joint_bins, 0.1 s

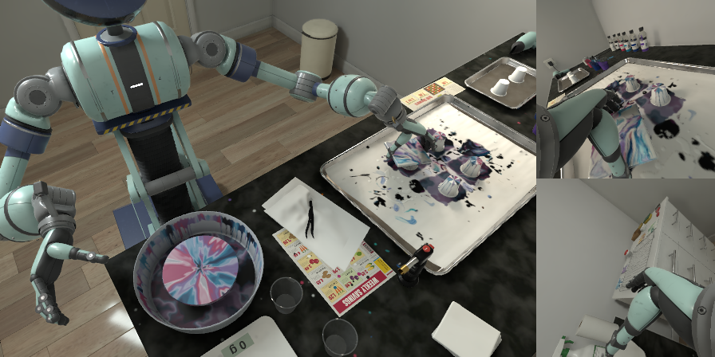R joints 30 43 -22 131 0 -72 146, 603 -251 229, 86 50 -2, 49 -85 -20, 96, tips 15 -12 123, 21 106 124, 4 106 125, -13 107 122. L joints 28 56 0 85 21 -90 69, 542 656 58, 22 -2 -97, -23 -97 -3, 96, tips -5 12 118, 21 -122 114, 4 -108 125, -13 -110 121. Torso joints 250. Camera 1005 -86 846, -57 31 -76, 48 88 0

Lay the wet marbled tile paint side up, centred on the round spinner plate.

128 128 128 128 128 128 128 255 128 128 128 128 128 128 128 128 128 128 128 128 130 129 128 128 128 126 127 255 128 128 128 128 128 128 128 128 128 128 128 128 128
